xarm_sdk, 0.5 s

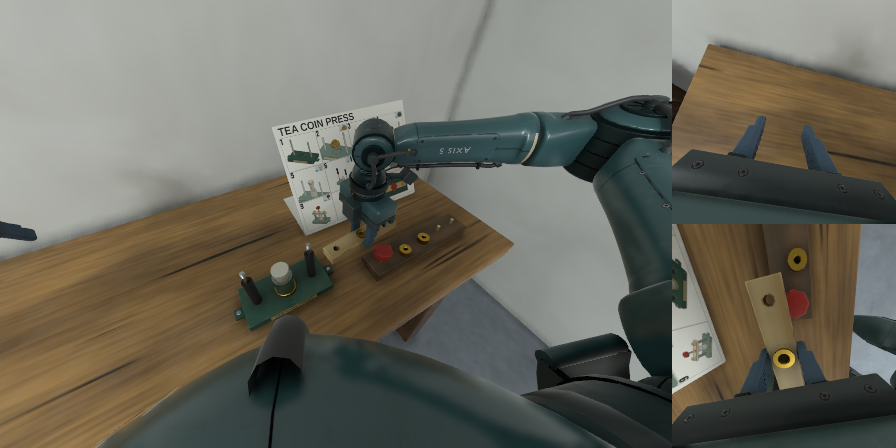R 416 -130 130, 1 0 -100, -91 -42 -1, 36. L 449 497 206, 55 19 -81, 34 -94 1, 50. Base. Head -11 46. Camera 108 -15 500, 68 -13 -72, -18 -98 0
right.set_servo_cartesian([415.6, -129.8, 129.9, -179.5, -0.5, -65.4])
right.set_gripper_position(275)
left.set_servo_cartesian([449.5, 497.1, 206.4, 179.5, -35.7, 20.0])
left.set_gripper_position(390)
base.move(0.0, 0.0, 0.0)
head.move(-10.6, 46.1)

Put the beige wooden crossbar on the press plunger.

right.set_servo_cartesian([341.2, -41.2, 157.4, -179.4, 0.1, -68.0])
right.set_gripper_position(0)
left.set_servo_cartesian([449.6, 497.3, 206.6, 179.5, -35.7, 20.0])
base.move(-0.2, -0.2, 0.0)
head.move(-10.5, 46.1)
